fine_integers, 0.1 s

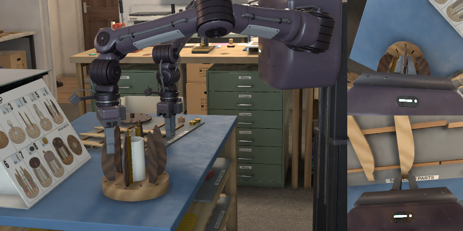R 403 -270 24, 0 0 -100, -56 -83 0, 17. L 631 201 126, 0 0 -100, 13 -99 0, 8. Base. Camera 668 1697 574, -14 -96 -24, -99 15 -4
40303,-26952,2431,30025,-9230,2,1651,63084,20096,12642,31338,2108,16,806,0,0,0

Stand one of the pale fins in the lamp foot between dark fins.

40370,-26885,3641,30191,-8993,-1,0,63103,20104,14373,31334,2106,20,903,-4,5,0
